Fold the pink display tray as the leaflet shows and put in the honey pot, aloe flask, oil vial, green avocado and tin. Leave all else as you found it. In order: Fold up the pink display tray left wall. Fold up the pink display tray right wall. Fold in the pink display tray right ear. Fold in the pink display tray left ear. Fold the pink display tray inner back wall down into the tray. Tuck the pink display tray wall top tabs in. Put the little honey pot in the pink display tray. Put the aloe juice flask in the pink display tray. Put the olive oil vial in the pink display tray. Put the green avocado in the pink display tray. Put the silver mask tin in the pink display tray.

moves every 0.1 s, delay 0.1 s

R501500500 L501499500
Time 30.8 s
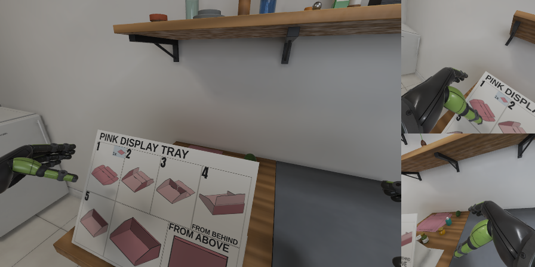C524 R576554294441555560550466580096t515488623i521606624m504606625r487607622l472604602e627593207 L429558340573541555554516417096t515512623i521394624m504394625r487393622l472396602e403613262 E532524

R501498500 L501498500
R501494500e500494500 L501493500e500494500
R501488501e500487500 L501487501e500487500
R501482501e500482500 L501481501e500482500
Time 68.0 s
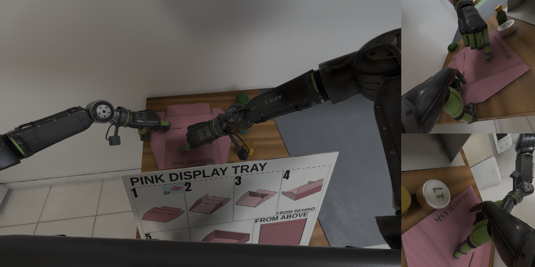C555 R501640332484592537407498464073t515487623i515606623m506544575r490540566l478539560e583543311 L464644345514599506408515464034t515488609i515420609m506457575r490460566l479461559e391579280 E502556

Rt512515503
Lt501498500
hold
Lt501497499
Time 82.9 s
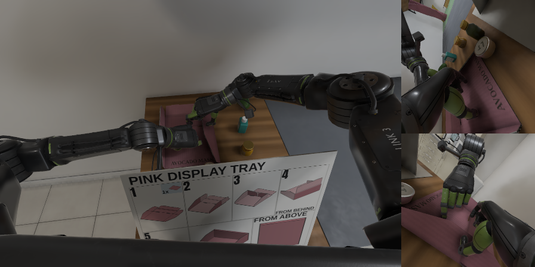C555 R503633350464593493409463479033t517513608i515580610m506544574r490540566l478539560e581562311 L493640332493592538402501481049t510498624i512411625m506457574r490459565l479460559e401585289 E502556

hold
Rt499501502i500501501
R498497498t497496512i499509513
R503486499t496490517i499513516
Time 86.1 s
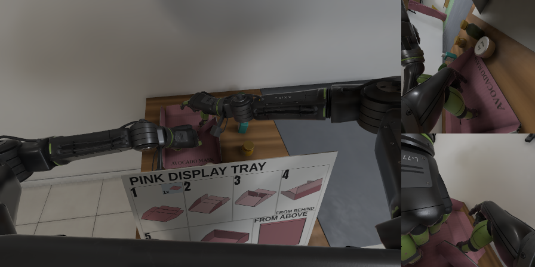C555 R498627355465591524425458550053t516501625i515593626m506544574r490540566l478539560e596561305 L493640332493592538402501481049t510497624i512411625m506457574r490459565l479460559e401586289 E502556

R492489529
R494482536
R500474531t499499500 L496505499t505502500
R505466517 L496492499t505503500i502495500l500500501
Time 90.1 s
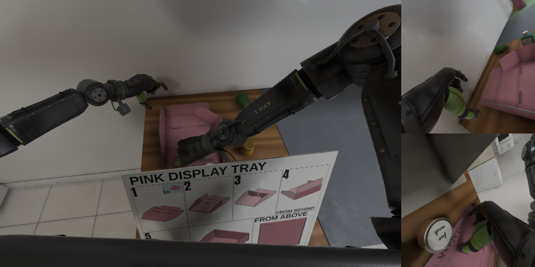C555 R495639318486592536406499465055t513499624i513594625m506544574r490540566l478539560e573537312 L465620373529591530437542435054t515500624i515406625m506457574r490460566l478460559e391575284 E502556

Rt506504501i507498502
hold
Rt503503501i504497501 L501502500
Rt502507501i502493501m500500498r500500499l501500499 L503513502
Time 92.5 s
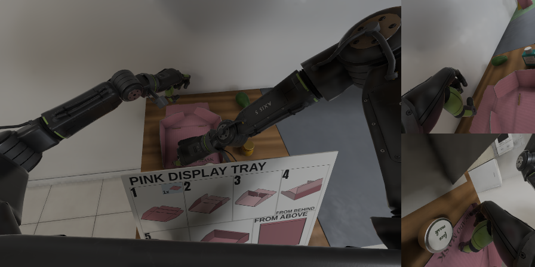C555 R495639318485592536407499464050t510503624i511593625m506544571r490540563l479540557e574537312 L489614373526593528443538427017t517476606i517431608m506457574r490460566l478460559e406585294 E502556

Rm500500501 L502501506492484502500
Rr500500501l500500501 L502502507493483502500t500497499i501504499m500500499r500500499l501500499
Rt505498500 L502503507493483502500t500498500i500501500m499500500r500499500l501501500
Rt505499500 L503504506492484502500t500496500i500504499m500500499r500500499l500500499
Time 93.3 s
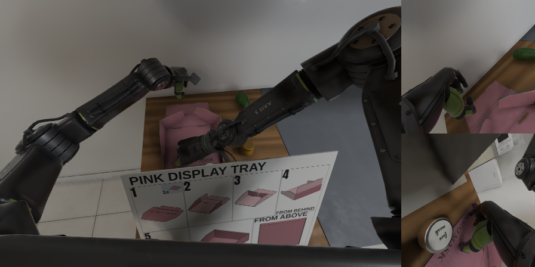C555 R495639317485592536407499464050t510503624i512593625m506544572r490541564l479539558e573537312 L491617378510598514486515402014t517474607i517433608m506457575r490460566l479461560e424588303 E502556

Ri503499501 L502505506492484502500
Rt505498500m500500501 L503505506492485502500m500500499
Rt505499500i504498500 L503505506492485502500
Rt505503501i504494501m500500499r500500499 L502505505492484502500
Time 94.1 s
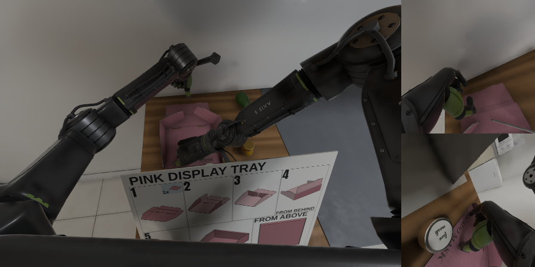C555 R495639317485592536407499464050t510503624i511594625m506544570r490541562l479540556e573537312 L492623383503600494533493406014t517474607i517433607m506457574r490460566l479461560e445585310 E502556

Rt505499501i504498501m500500501r500499501l500500501 L500537503e507509496
L499538501
Rt505498501m500500502r500499502l500500502 L500533500
L500526499500500500500
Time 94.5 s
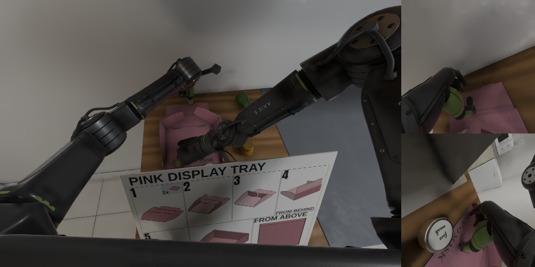C555 R495640317485592536407499464050t510503624i512594625m506543570r490540563l479539557e573537312 L492638384503600492536491407014t517474607i517433607m506457574r490460566l479461560e448589308 E502556

Rm500500502 L500518498
Ri503499501 L500509496
Rr500500501 L500502494
Rl500500501 L500502491
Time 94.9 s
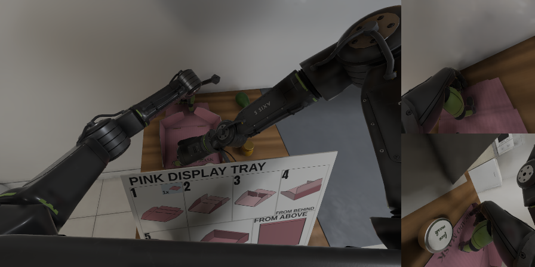C555 R495640317485592536407499464050t510503624i511594625m506543573r490540564l479539558e573537312 L492644383503600492536492407015t517474607i517432607m506457574r490460566l479461560e448591307 E502556

L500503491i499502501
L500503492
Li500506500
Rt505497500m500500501 Li500508499
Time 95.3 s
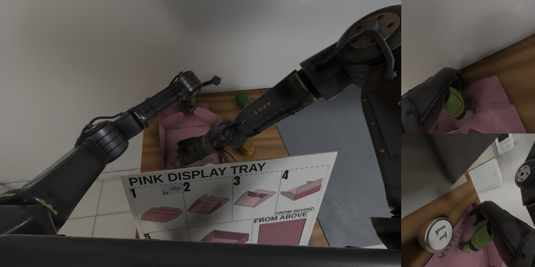C555 R495639317485592536407499464050t510504624i511594625m506543573r490540565l478539559e573537312 L493644382503600493535493407018t517474607i517426609m506457574r490460566l479461560e447592306 E502556

Li500510499
L498504495i501511498
R502511502 L498502494i501512498
R502511503 L498500494i501512497
L498495493i501514496
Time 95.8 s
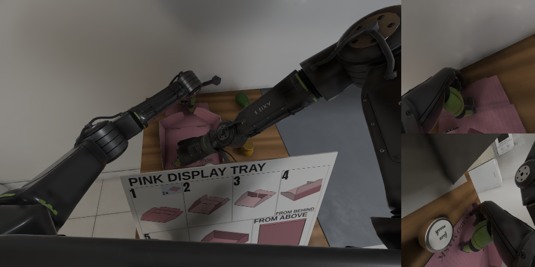C556 R495639317485592536407499464050t510504624i511594625m506543573r490540565l478539559e573537312 L493643381503600493535492407018t517474607i517426610m506457574r490460566l479461560e447592306 E502556

L498489492i502515495
L499487491i502516494
L500488488i502517493
L500489486i502518492
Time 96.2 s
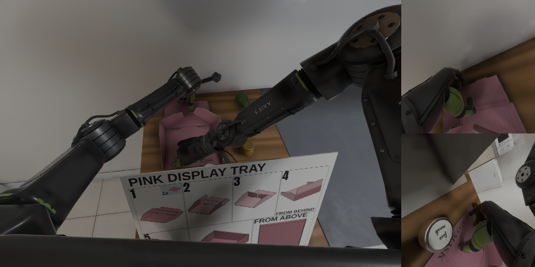C556 R495639317485592535407499464050t510504624i512594625m506543573r490540565l478539559e573537312 L493638380503600493535493407018t517474607i517426610m506457574r490460566l479461560e445591306 E502556

L500491484i503519492
L501495483i503518493
L502498487497500499500i502515495
L502503502493500498500e505493504
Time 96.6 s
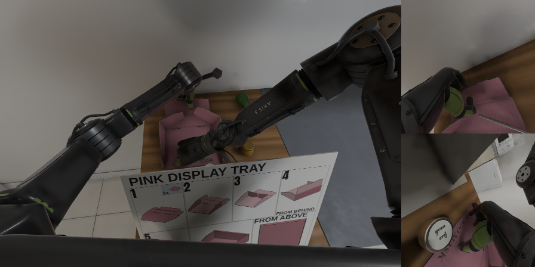C555 R495639317485592536407499464050t510503624i512594625m506543573r490540565l478539559e574537312 L493633376503600492536492407010t517474607i519441603m506457574r490460566l479461560e443591306 E502556

R502511501 L498502520491500497500i498494504
L498510524490500496500i497488506
L498518520492500496500i498489505
L499519510495500497500
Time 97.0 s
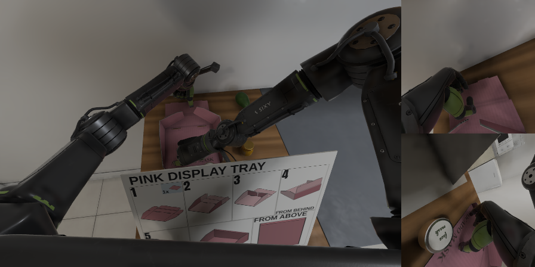C555 R494639317485592536407499464050t510503624i512593625m506543573r490540565l478539559e573537312 L493637383507598479535478409012t517474607i518436607m506457574r490460566l479461560e451585310 E502556

L499515502497500499500
L500509496497500499500i500499500
L501502492497500498500
L500499488497500499500
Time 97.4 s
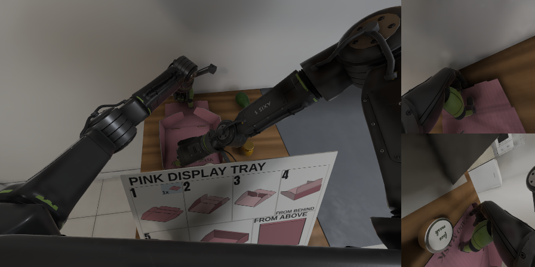C555 R495639317485592536407499464050t510503624i512594625m506543573r490540565l478539559e573537312 L493643383510596473534471411014t517474607i517433608m506457574r490460566l479461560e453586310 E502556

L500497485
L501492486
L500486485500500499500t500503500i500500499
L501479480502500499500i500502498m500501500
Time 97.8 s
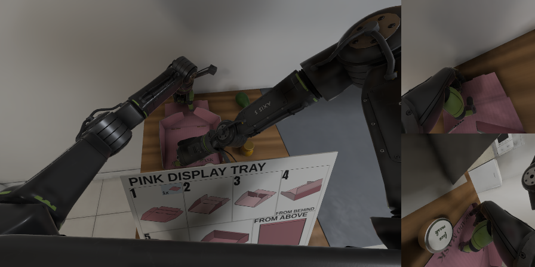C556 R494639317485592535407499464050t510503624i512594625m506543573r490540565l478539559e573537312 L493639378510596472534470411017t517474607i517428609m506456575r490460566l479461560e448588308 E502556

L501475475505499499500t500505500i500501497
L502474470508499497500e472510490
L502476465510499494500t499504500i499501497
L502480459510498491500
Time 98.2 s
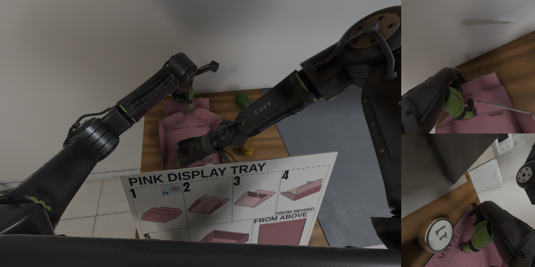C555 R494639317485592536407499464050t510503624i512594625m506543573r490540565l478539559e573537312 L495628368514598483533479408024t517479607i517423608m506457574r490460566l479461560e437592304 E502556

L502484456509498490500i499505497
L502490458506499492500
L502496464501499495500i500506498
L502500471499499497500i500505500
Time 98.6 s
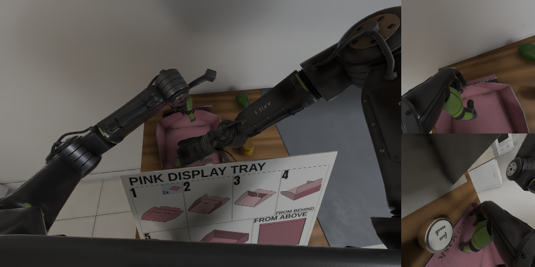C555 R495640317485592536407499464050t510503624i512594625m506543573r490540565l478539559e573538312 L497622353526596495533487406026t516481607i516423606m506457574r490460566l479461560e429598298 E502556

L502504478
L501509486
L501512493i499501501
L500515497i499499502e496503496
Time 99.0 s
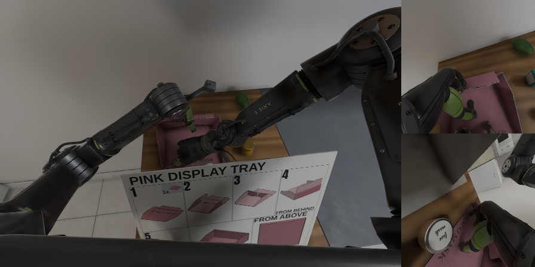C555 R495640317485592536407499464050t510503624i512593625m506543573r490540565l478539559e573538312 L498622344529596496533486407024t516481607i517428605m506457574r490460566l479461560e427602294 E502556

L500516499i498497503
L500515500i498496504
R502511502499500498500 L500515499i498494504
Li497492505
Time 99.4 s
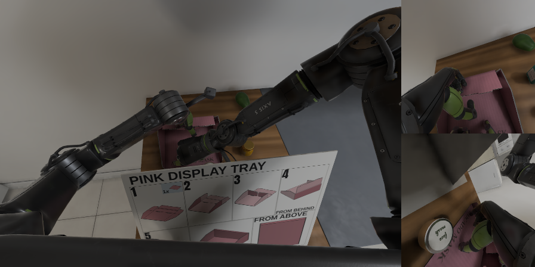C555 R495639318485592536407499464050t510503624i512593625m506543573r490540565l478539559e573538313 L498627344529596496533486407022t516481607i517431605m506457574r490460566l479461560e426603293 E502556

Li497491505
L499508500i497490505
Li497490504
Li497490504
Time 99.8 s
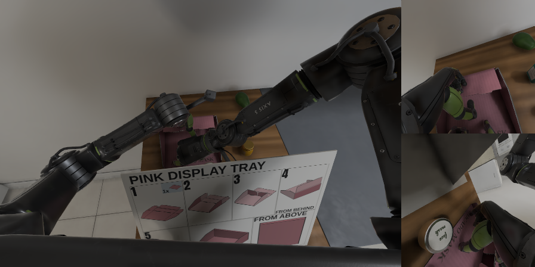C555 R494639318485592536407499464050t510503624i511593625m506543573r490540565l478539559e573538313 L498628343529596496533486406024t516481607i517427607m506457574r490460566l479461560e426604292 E502556

hold
hold
hold
L498493505i498495501
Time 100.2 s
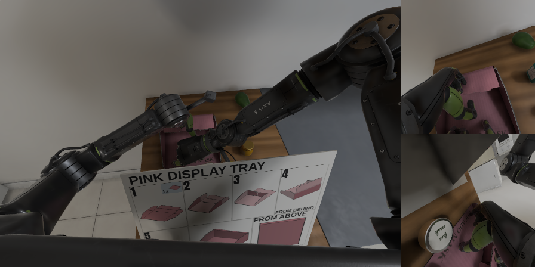C555 R494639318485592536407499464050t510503624i511594625m506543573r490540565l478539559e573538313 L498628343529596496532486406026t516481607i516423609m506457574r490460566l479461560e426604292 E502556

L498481509499500500500i498496501
L498473515503499502500i499498500
L497471519507498503500i499501499
L496476517508503502500i500503499
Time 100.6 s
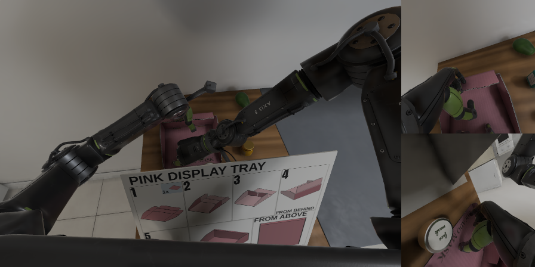C555 R495639317485592536407499464050t510503624i511593625m506543573r490540565l478539559e573537312 L497621347527596498533488406029t516481607i515418610m506457574r490460566l479461560e428601296 E502556

L494483514508509501500i500504499
L493487513508512501500i500504499
L493488512508512501500i500503499e482489500
L493488512507512501500i500502499
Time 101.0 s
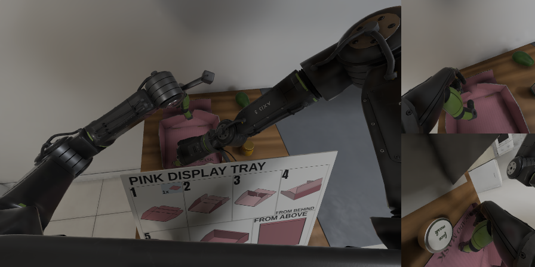C555 R495639317485592536407499464050t510503624i511593625m506543573r490540565l478539559e573537312 L495613354525597507523501403027t516481607i516423609m506457574r490460566l479461560e424596298 E502556

L493489511506511501500i500501499
L496493507504507500500
hold
hold
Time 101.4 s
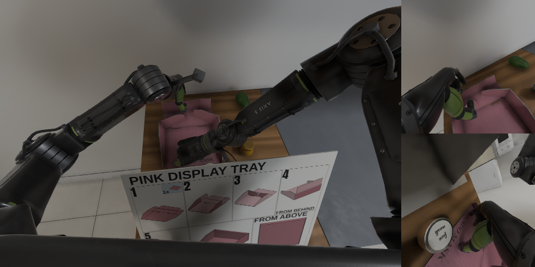C555 R495639317485592536407499464050t510503624i511593625m506543573r490540565l478539559e573537312 L493609358525596511508510401025t516481607i516425607m506457574r490460566l479461560e418593297 E502556

hold
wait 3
L499501501
hold
hold
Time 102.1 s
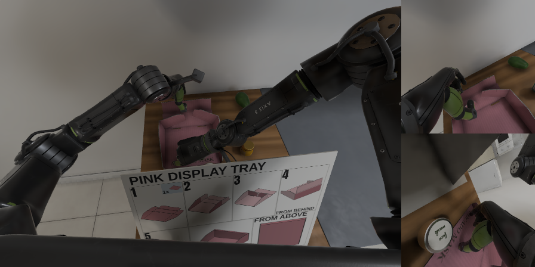C555 R495639317485592536407499464050t510503624i511593625m506543573r490540565l478539559e573537312 L493609358525596511508510401025t516481607i516425607m506457574r490460566l479461560e418593297 E502556

hold
Lt500501501i500499503
Lt501505508i500493510m500499511r500501504l500501501
Lt502515515i501482516m499489532r499499524l501503513
Lt498524515i503477513m498460547r496474549l499491537
Lt498524507i504483506m498441536r497442548l494458546
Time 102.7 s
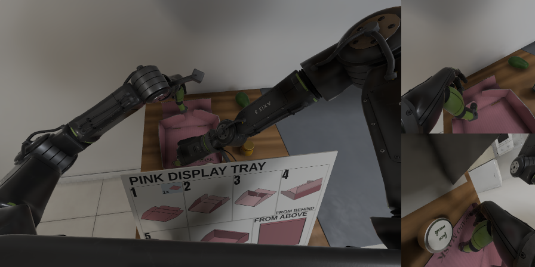C555 R495639317485592536407499464050t510503624i511593625m506543573r490540565l478539559e573537312 L493609358525596511508510401057t517496622i517405624m505444609r489458595l480463578e418593297 E502556

L500499500t500516501i502493501m499450516r499442528l491438527
Lt500507499i502495499m500475502r501460505l495450505
Lm500492499r501483498l499474493
Lr500492498l500490496
